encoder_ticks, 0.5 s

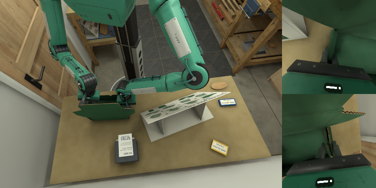R joints 24 8 -61 98 4 -104 36, 475 -9 111, 30 -20 -93, 34 -89 30, 26. L joints 47 43 -103 109 32 -67 107, 390 198 19, 16 6 -99, 37 -93 0, 9. Torso joints 925. Base. Camera 668 437 876, -42 -20 -89, -33 94 -6
2320,2144,1357,3168,2093,865,2458,26,2586,2538,875,3291,2411,1282,3263,9,925,0,0,2048

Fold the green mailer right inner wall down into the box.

2281,2128,1352,3164,2053,952,2517,54,2582,2534,873,3281,2411,1286,3262,0,925,0,0,2048
